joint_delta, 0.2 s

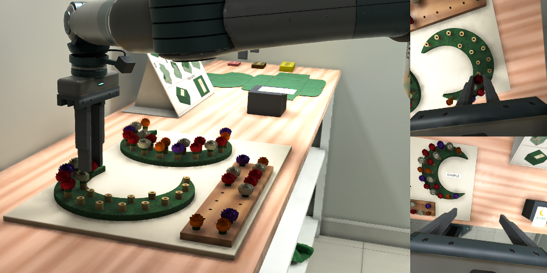R joints 110 56 -104 119 -79 87 -119, 516 -301 1103, 0 0 -100, 0 -100 0, 128. L joints 84 41 -91 86 -95 84 38, 677 279 953, 0 0 -100, 13 99 0, 25. Torso joints 775. Base. Camera 178 1230 1317, 27 -92 -28, -96 -29 4

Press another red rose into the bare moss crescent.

R500500500500500500500500 L480498495495485479499475 B500500500
